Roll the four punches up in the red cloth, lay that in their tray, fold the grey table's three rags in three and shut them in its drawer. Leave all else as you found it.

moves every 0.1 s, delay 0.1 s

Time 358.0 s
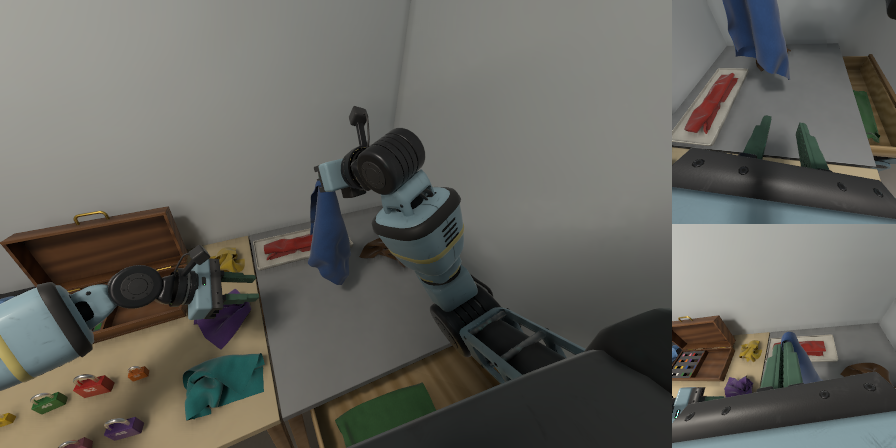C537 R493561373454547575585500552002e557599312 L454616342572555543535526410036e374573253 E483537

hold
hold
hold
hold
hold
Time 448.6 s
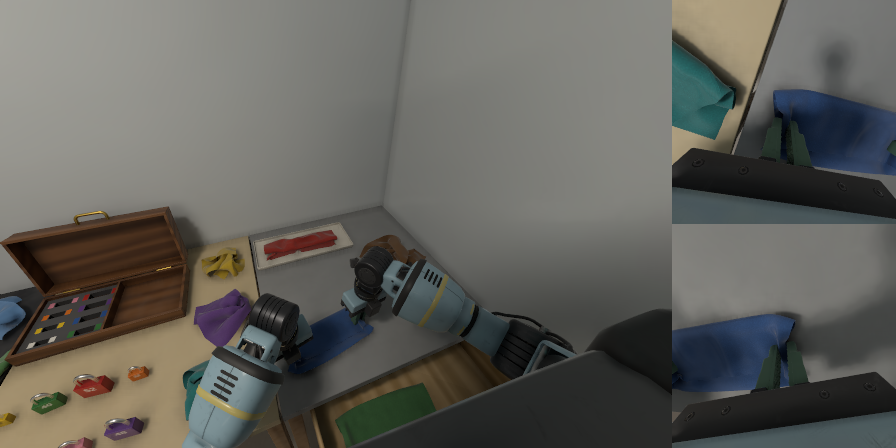C537 R514658349487599503584509554011e582609300 L474659323503599513585490552009e443623247 E483537

hold
hold
R500503500500500500497 L501504500499500501497
R500503500500500500504
R501503500500500500504
hold
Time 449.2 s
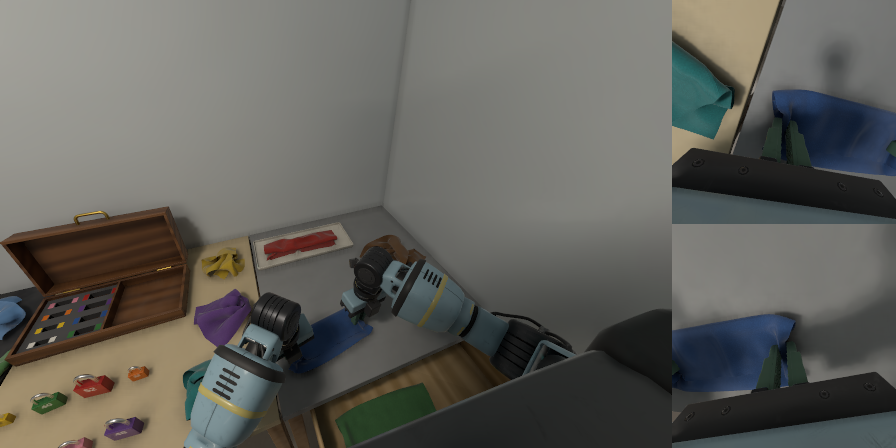C537 R514658348487599503584509554010e582609300 L475659323503599513585491553008e444623247 E483537

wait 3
R501501500 L499502499
R501499500 L499500499
R501494500501500499500 L499495499501500502500
R502489500503501499500 L499489499
R503486498503501500500 L500486498501501503497
R505487495503501501500 L502487496501501503500
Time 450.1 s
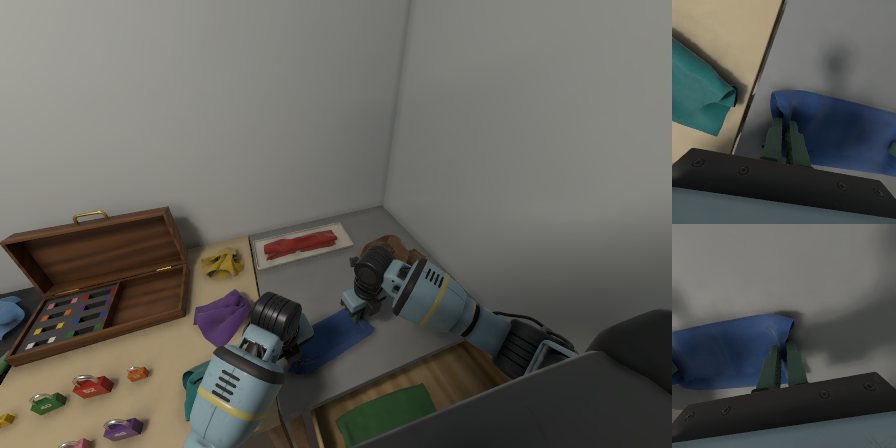C537 R515655348488599505584508554010e583608299 L474657322501599513585492552008e444623247 E483537

R507489493503502501500 L505489494502502502500
R509491491502502501500 L507490493502502501500
R509492490502502501500 L507492492502502501500
R508493491502502501500 L506493493502502501500
R505496493 L504496495
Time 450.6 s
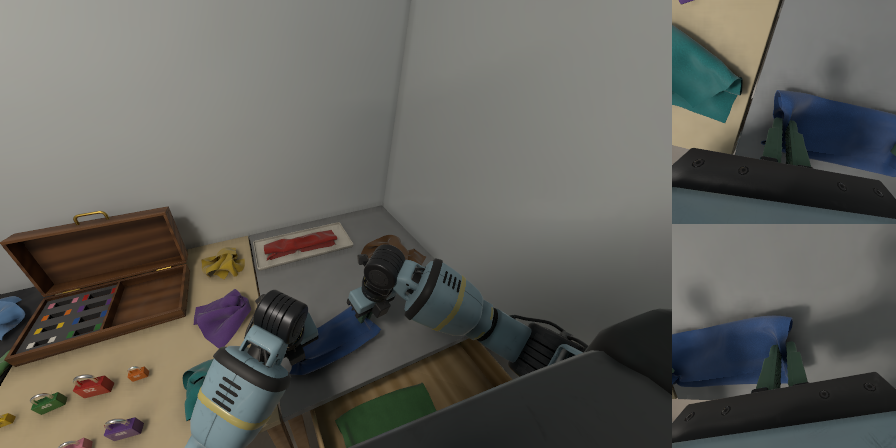C537 R518649344486599510586506551010e589608297 L477650320498599517587493549007e444623246 E483537

R503498496500501500500 L503498498500501501500
L501500499
L500500500500500500500
hold
hold
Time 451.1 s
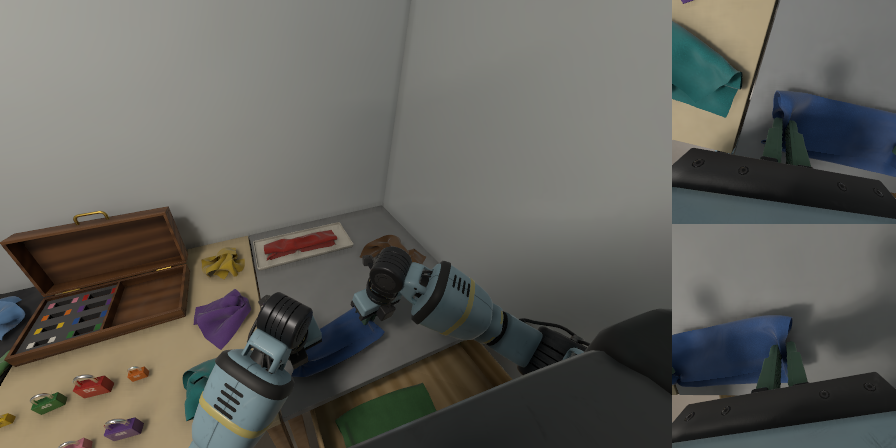C537 R520648342486598511586506550010e592608296 L478649318498598518588493548007e445624246 E483537

R500500500
Re492510491
Re484520483
Re479524480
R500501500e477523481
Re475521481
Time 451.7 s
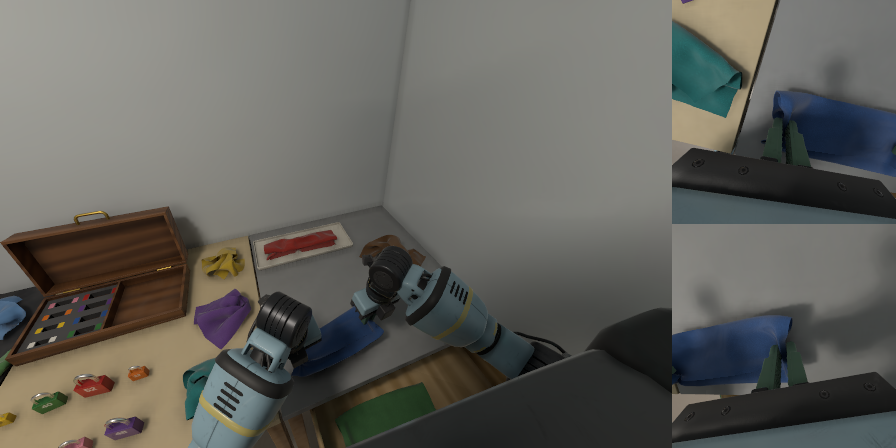C537 R520648343486598511586507550010e586615290 L478649319498598518587493548007e444624246 E483537

Re473519481
Re472516481
Re471514482
R499500500501500500500e470512483
Re479508488
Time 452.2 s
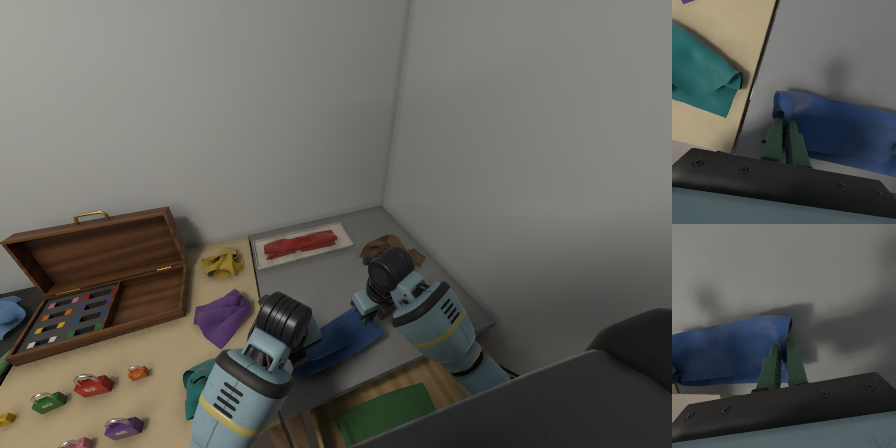C537 R520648343486598511587507550010e571624281 L478649319498598518587493548007e444624246 E483537

hold
hold
hold
hold
R501500498 L501500498
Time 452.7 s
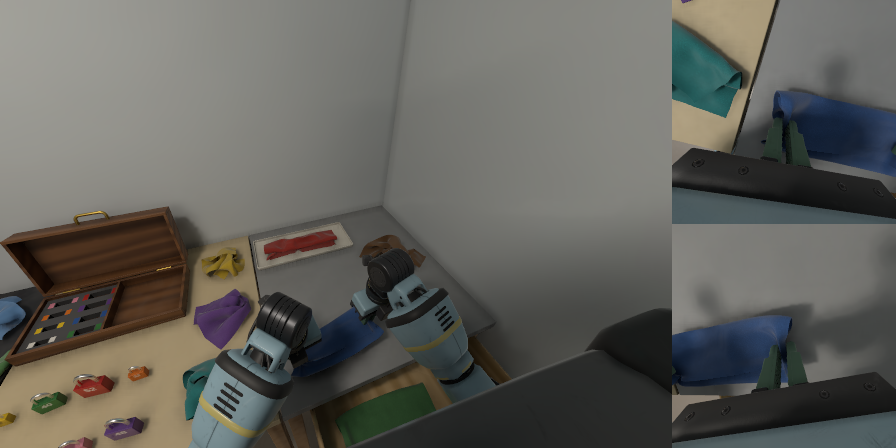C537 R520648343486598512587506550010e566626277 L478649319498598518587493548007e444624246 E483537

R503500496 L503500497
R508500492500501500500 L507500494501501501500
R513499488501502500500 L511499490501502501500e497501498
R516500484501502500500 L514499487501503501500e493501500
R516499482501503500500 L514500487501503501500e496501498
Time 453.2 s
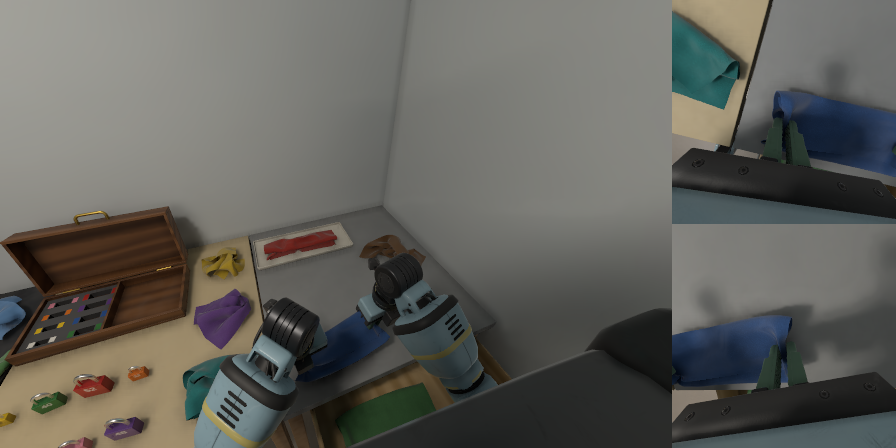C537 R524648339486598513587506548010e569627274 L481649316497598519588494546007e444624245 E483537

R517500482501503500500 L515500486500503501500e502502495
R518499482501503500500 L516499486500503501500e505502495
R518500482501503500500 L516500486e501502497
R517500482 L516501486501502500500e497500500
R517500483500502500500 L515501486501503500500e499500499
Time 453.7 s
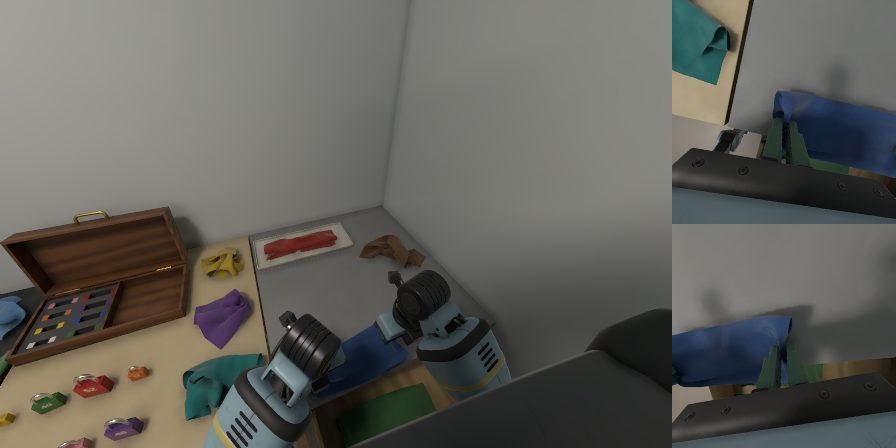C537 R533647329487598516590505544010e576629263 L490648308496598521591495542007e444625243 E483537

R518501483500502500500 L516501486500503500500e504501498
R519502483499503500500 L518502486499502500500e504500500
R519502483 L518502486499502500500e500498504
R519502483499502499500 L517502486499502500500e498497506
R519503483499502499500 L516503486e499498505
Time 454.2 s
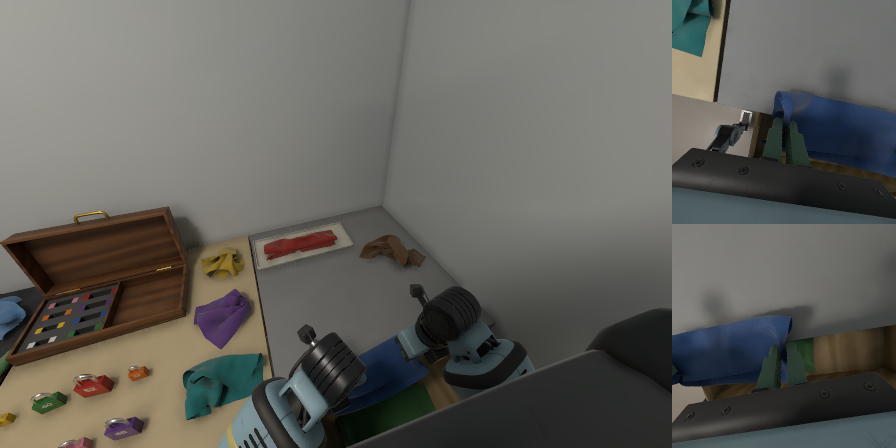C537 R543648320487598516591506540010e584629252 L499649301497598521592495538007e445625243 E483537

R518504483 L516504486499501499500e502499502
R517506484499501500500 L517506486499502499500e503499502
R516510485499501499500 L516510486498501499500e501498503
R515513486498501499500 L515514487e499498505
R513516488498500499500 L512516489498500499500e498498504
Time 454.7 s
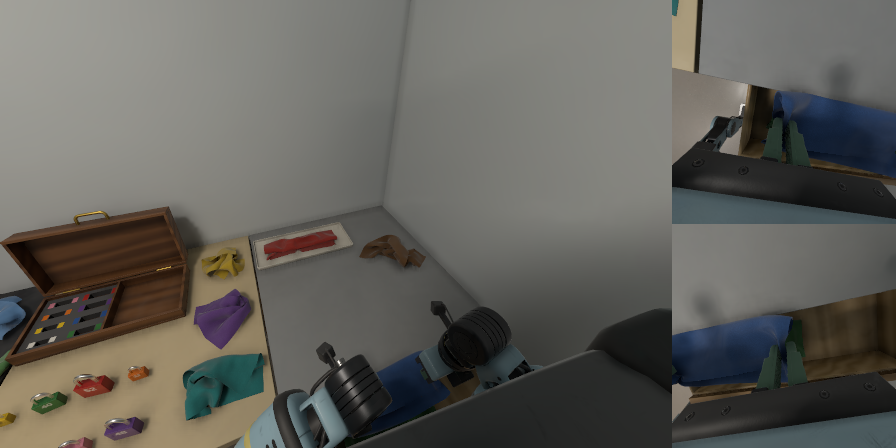C537 R552652311489598515592505538010e591627241 L508653293498598519593495536007e445624245 E483537

R511519490498500499500 L510519490497500499500e499501500
R507521494498500499500 L506521494498500498500
R503524497497500500500 L503524496498501498500
R500524499498500500500 L500524499498500499500
R500524500498500500500 L500524501498500499500
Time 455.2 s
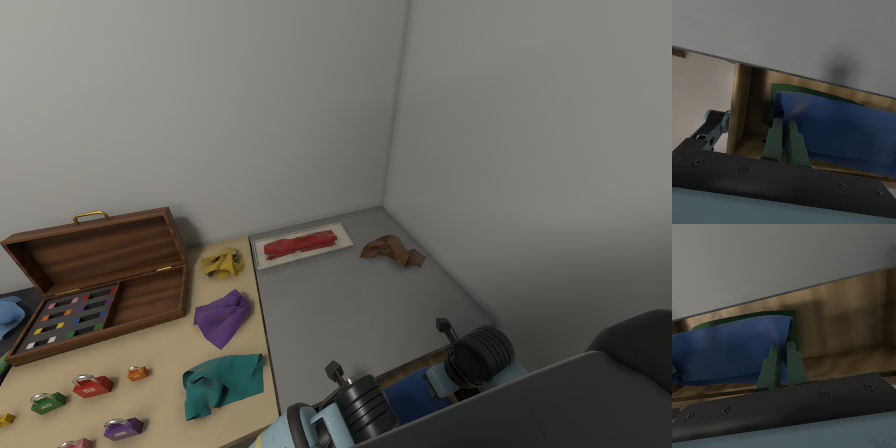C537 R556662307489599510592506538010e594625233 L512664289501599515593494536007e444624244 E483537

R500523500498500500500 L500522501498500498500
R500520500498500500500 L500520500
R500513499 L500514500
R500507500 L500508500
R500503500
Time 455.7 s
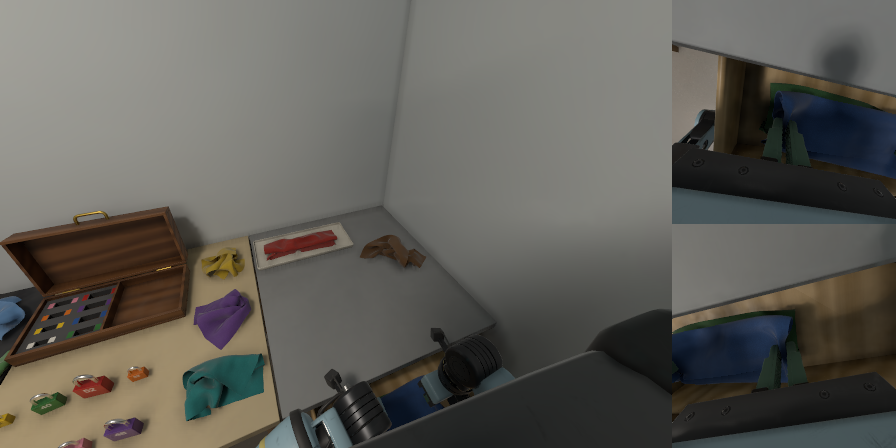C537 R556672307490599507592507537010e593625232 L512674289502599513593493536007e444625242 E483537

hold
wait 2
R500501500 L500501500
R500502500 L500502500
R500504501 L500504501
R500507501 L499507501
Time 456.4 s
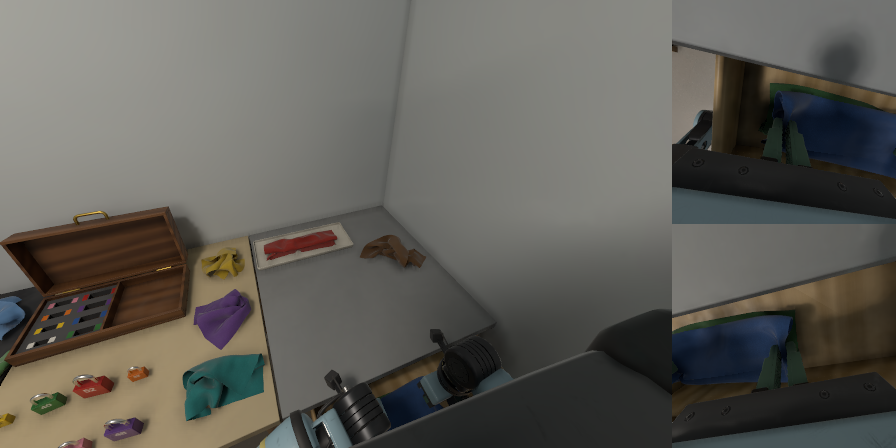C537 R556673307490599507592507537010e593625232 L512675289502599513593493536007e444626241 E483537

R499509501 L499509501
R499509501 L500509501
R500509500e495501498 L500509500
R501510499 L501509499
R501509498 L501508498
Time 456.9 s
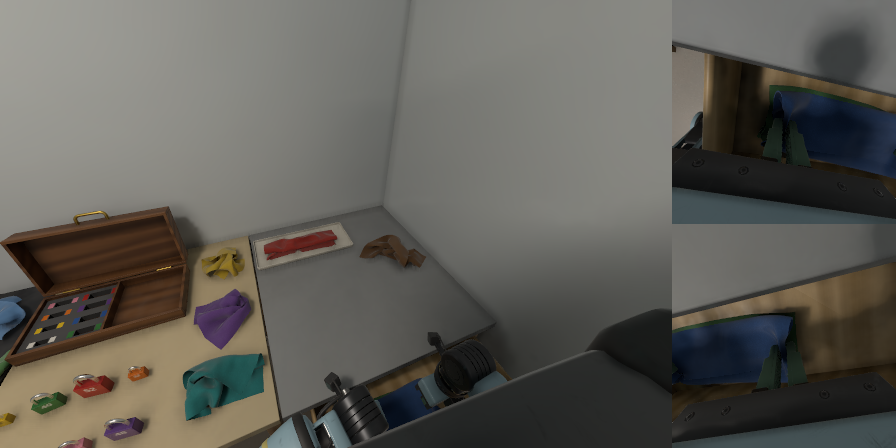C537 R556678308490599507592507537010e591626232 L511680290502599513593493536007e444626241 E483537

R501508497 L501508497
R500505499 L500505499
R500503500 L500503500
hold
hold
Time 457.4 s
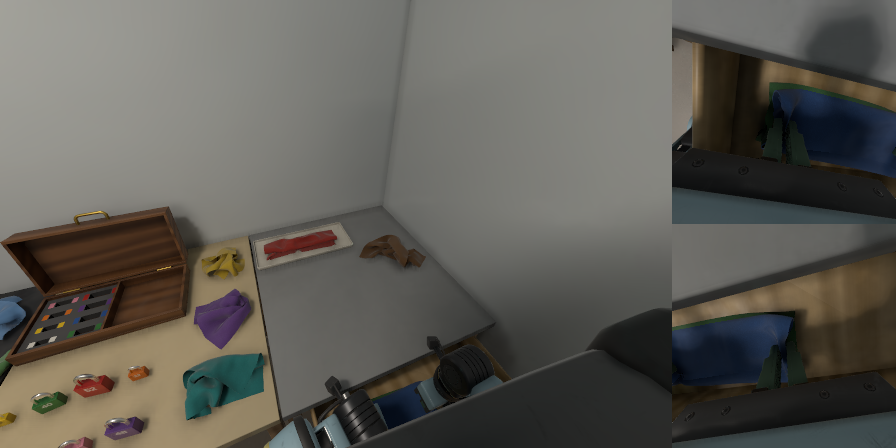C537 R556682307490599507592507537010e591626231 L512683290502599513593493536007e445626240 E483537

hold
R501500500500500500532 L500500500500500500535
L499500499
R503500501 L497499499
R504499502 L495499498
R506499502 L494499498
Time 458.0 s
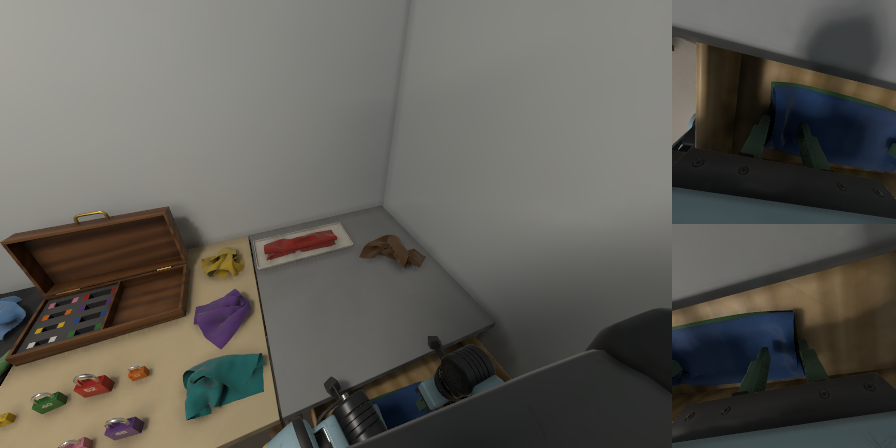C537 R557681307490599507592507537042e591626231 L511682289502599513593493536042e444626240 E483537

R506499502 L494499498
R506498502 L494498498e491500501
R506497503 L494497497
R506494503 L494495498
R505492502 L495492498
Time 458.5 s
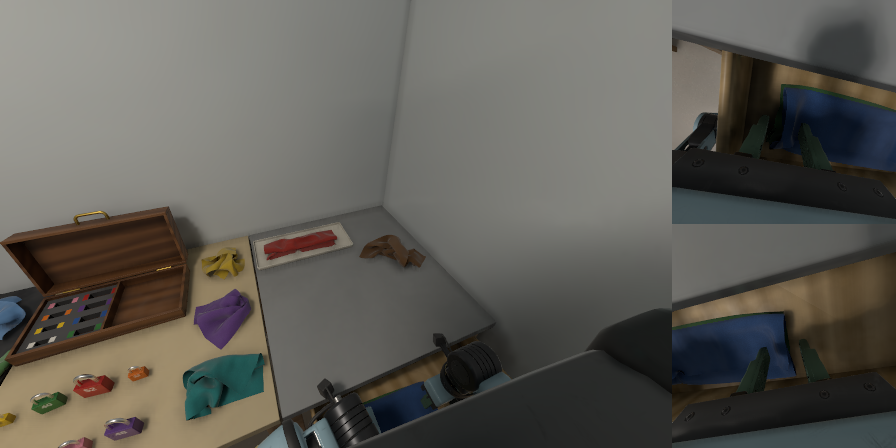C537 R560680309490599507592507537042e593625232 L508681288502599513593493536042e441627239 E483537

R503489501 L497489498
R502487501 L498487499
R501486501 L499487500
R500488500 L500488500
R500492500 L500491500
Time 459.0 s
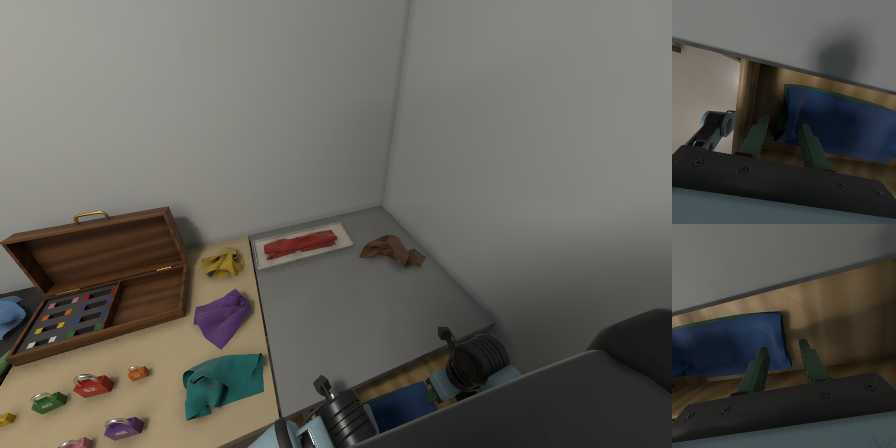C537 R562674309490599507593507537042e595625233 L506675287502599513593493536042e439627239 E483537

R500495500 L500495500
L500498500
hold
hold
hold
R500497500500500500494 L500497500500501500494
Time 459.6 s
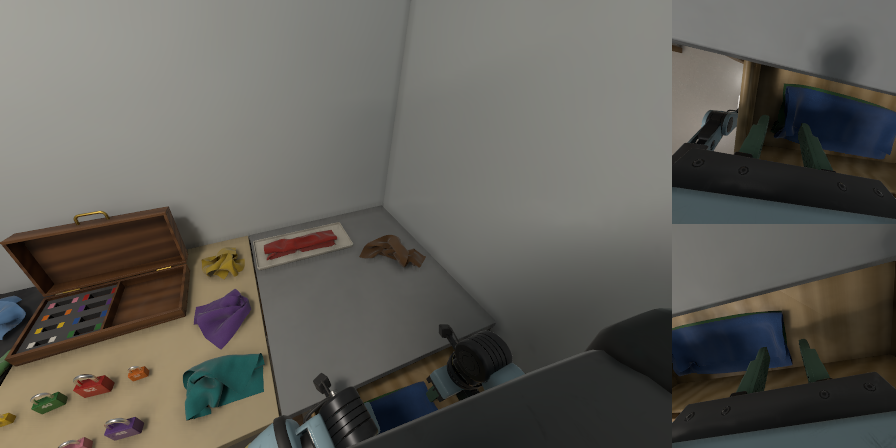C537 R562672309490599507592507537042e595624233 L506673287502599513593493536042e439626240 E483537

R500492500 L500492500500502500500
R500482500501500500500 L500481500500504500500
R500473501502500500500 L500471500500506500500
R500467501503500500500 L500464501500507500500
R499465501503500500500 L498463502501509500500e496493515
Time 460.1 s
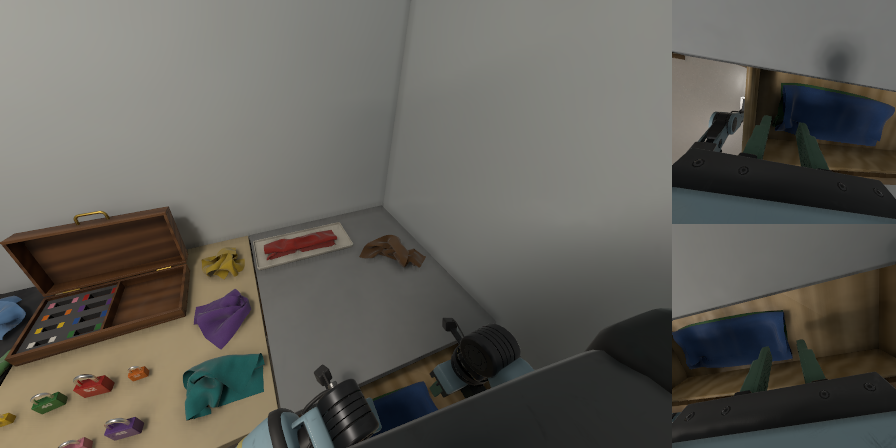C537 R562663309490599509593506537036e596624234 L506663287503599513595493529036e438626242 E483537

R498471504503501500500 L495468505502511500500e491492516
R497478508503500500500 L490474508503513499500
R496485512503500500500 L486480513504515499500
R495491514503500500500 L484485516506516498500
R494494515503500500500 L483488517506517498500
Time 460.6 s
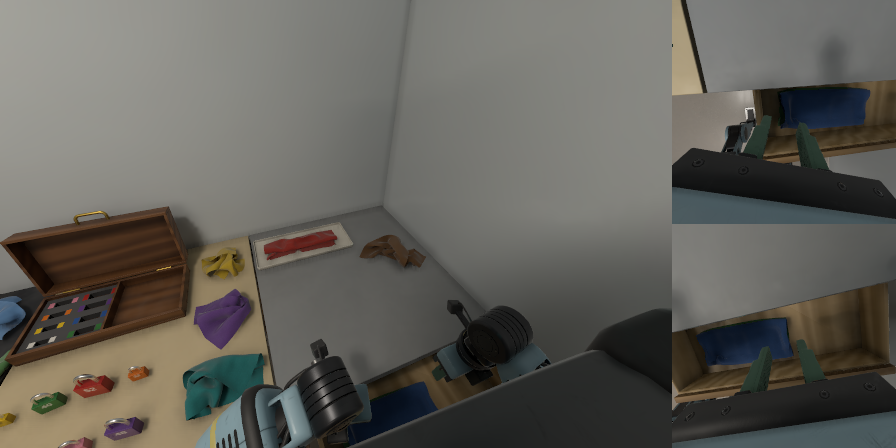C537 R560650313490598515593504537036e597624239 L502649292508598518599490506036e433622249 E483537

R494494515504500500500 L483488516506517498500
R494493516504501500500 L483488516506517498500
R494493516504501500500 L482488517506518498500
R493494516503500500500 L482488517506518498500
R493495516503500500500 L483488516506517498500
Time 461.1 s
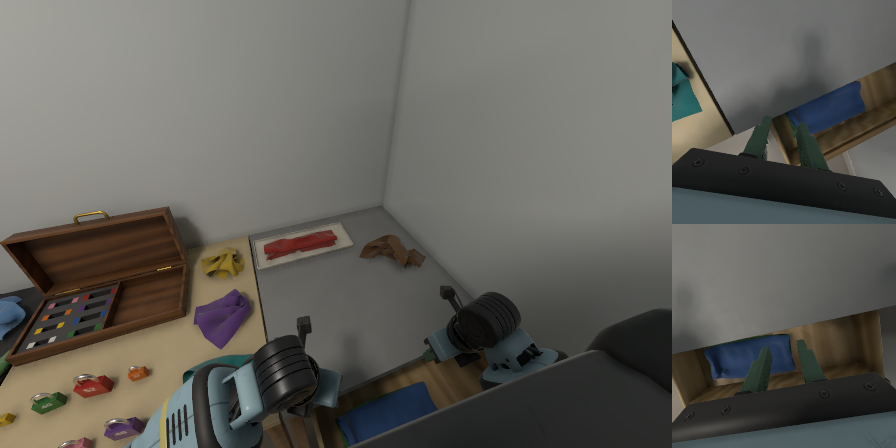C537 R557647321490597522593501537036e595626246 L492642301519595524595488473036e418616253 E483537

R492495520503501500500 L484488515507515497500
R490496525503501500500 L485489514507514497500
R488497531503500501500e485503527 L486490514507512497500
R486498536502500501500e483502530 L487492514507510497500
R485498538502501501500 L488492514507509497500
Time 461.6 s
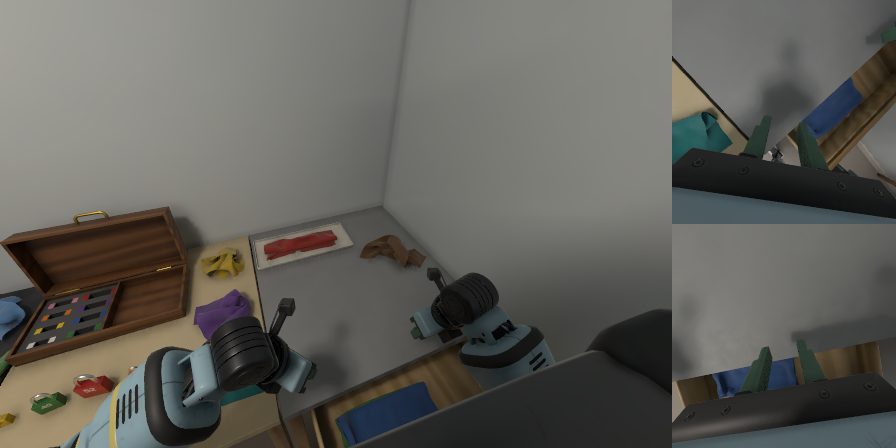C537 R552645334489596527593500536036e590627256 L484636308531590530584489447036e405610253 E483537

R484498539503502501500 L488490513508509496500
R484500538 L488492512507509496500
R484499539502501500500 L488492512507509496500
R485498539503501501500 L488492513508509497500
R485499539503501501500 L488492513508509497500
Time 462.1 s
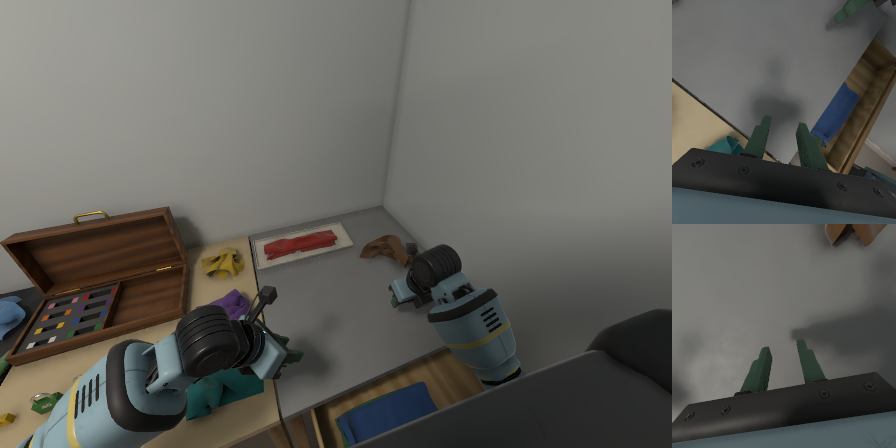C537 R543644356489595530594500534036e581625274 L477632316542583536573492432036e396606250 E483537

R485498539 L488491513507509496500
R484498539502501501500 L488491513507509496500
R484499539503501501500 L487490513508509496500
R485500538503501501500 L487490513509509496500
R487500536 L486489516510509496500
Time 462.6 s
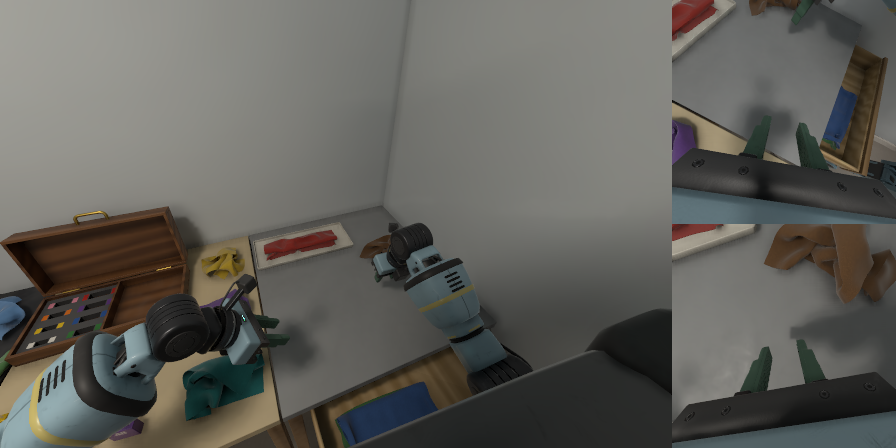C537 R535643376488593534595500532036e571619289 L471627323554574540561498420036e389602247 E483537

R487501534501502500500 L484487520512510496500
R488502532501502500500 L483486522513510495500
R489502532 L482485523514511495500
R489502530501501500500 L482484523515511495500
R489502530 L482484523515510495500
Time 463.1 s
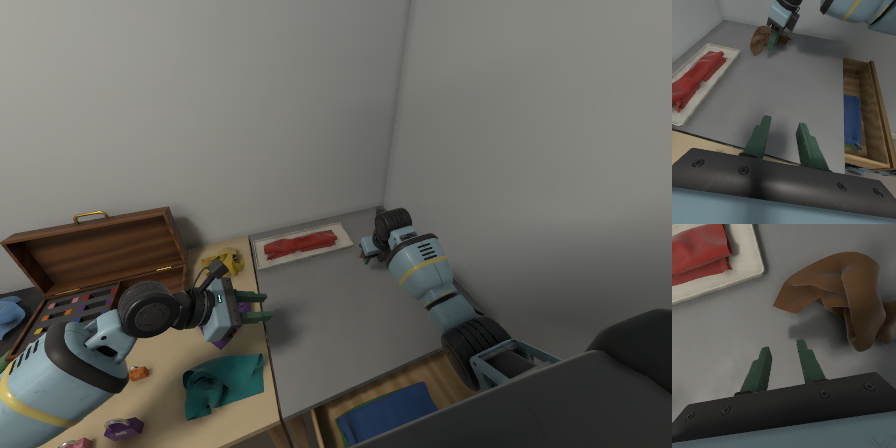C537 R528644395489593536595500530036e562610303 L462619334567559544545514412036e384598245 E483537

R490503528502501501500 L483486521514510496500
R492502525502501501500 L486487519512509496500
R495501517501501500500 L490491513508506497500
R496500509 L495495507505503499500
hold
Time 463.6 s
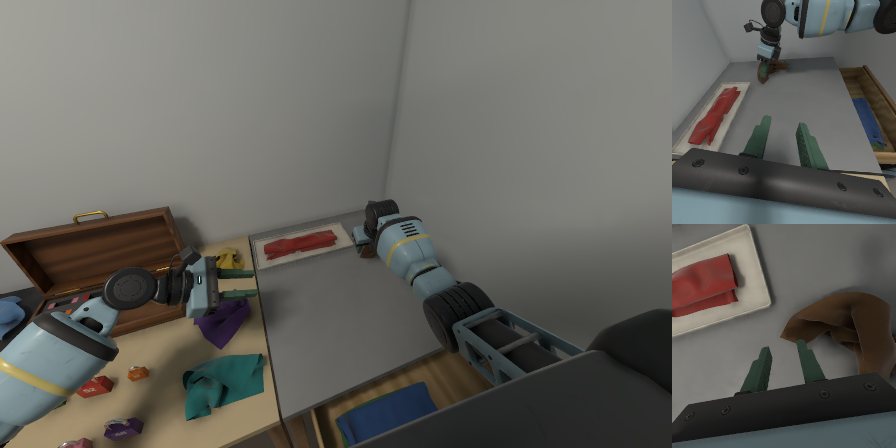C537 R524645407489592537596500529036e554598312 L454613343578545544534529411036e384598246 E483537

R500500501
L500500500500500500500
hold
hold
R500499500 L500501499
R500497500e501505501 L501506499499500500500e503509500
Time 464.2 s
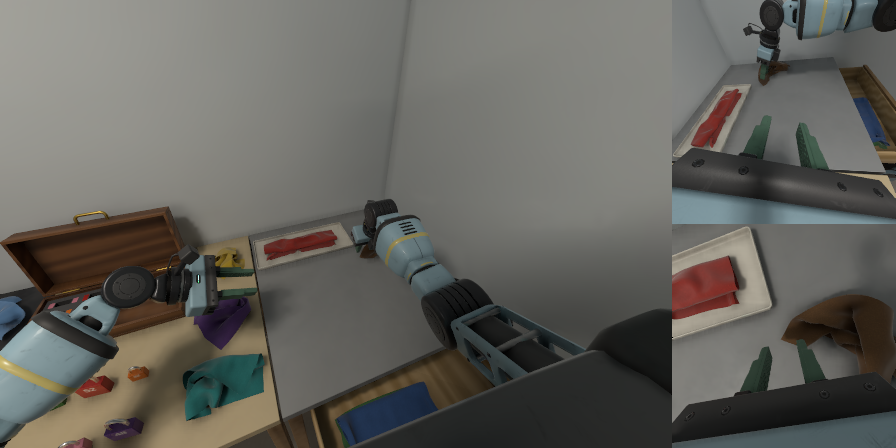C537 R524645407489592537596500529036e553597313 L454613344578545544533531411036e385598247 E483537

R500497501e503514502 L500514499e507521500
Re504524503 L501519500e507530501
R500498501e504528504 L500516501500500500500e505531502
R500497501e504526505 L500511500e503528503
R500498500e503520505 L500506500501500500500e502523503
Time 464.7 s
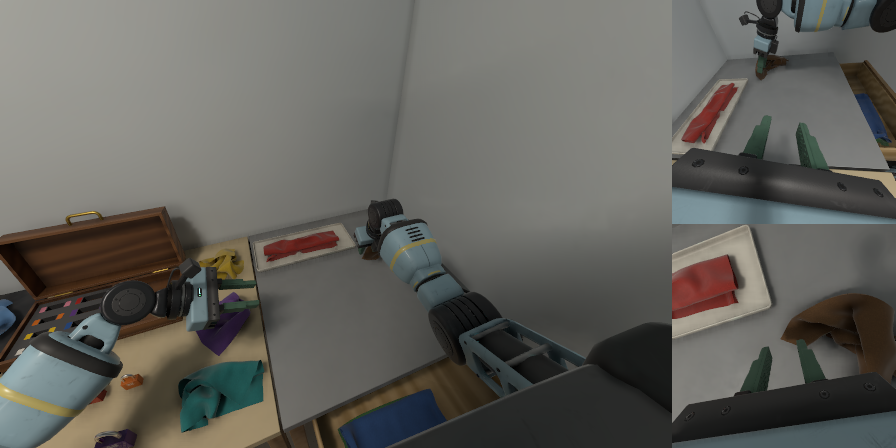C537 R526641401489592537596500529036e556601308 L456616337578545543533529410036e389605240 E483537

R500501500e501513503 L500502501e502516503
Re500505502 L500497502502500500500e503507502
R500500501 Le502502501
hold
R500502499
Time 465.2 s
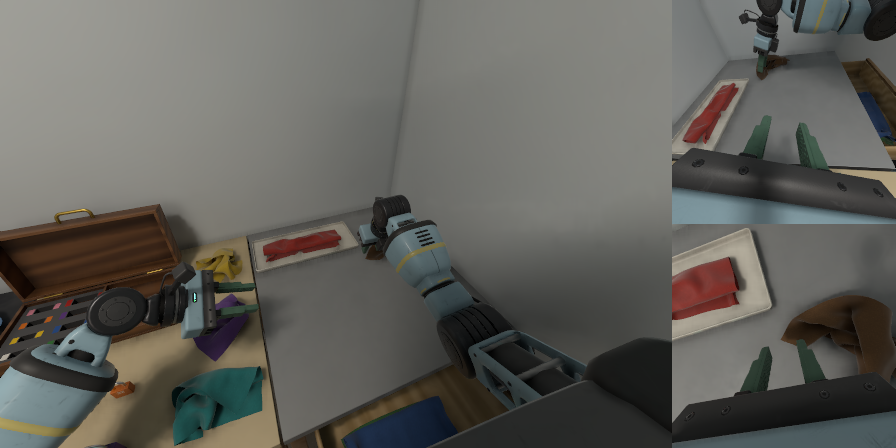C537 R527635396489592538596500529036e558602304 L457612332578544545533531411036e392607236 E483537

hold
hold
R500502500499501500500
R500503500499503500500
R500503502498507500500
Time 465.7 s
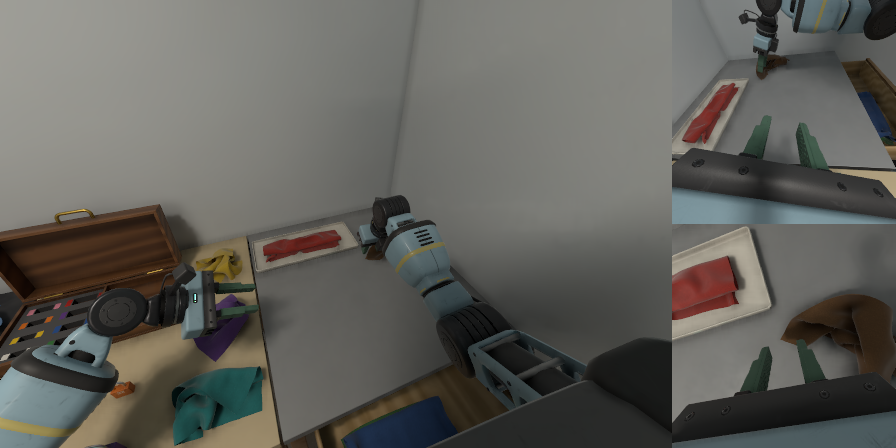C537 R527636396489592537596500527036e558602304 L457612332578544544533531411036e392607236 E483537

R501505503497510500500
R501505504496512500500
R500506504496514500500
R501506504496514499500
R501506504495514499500
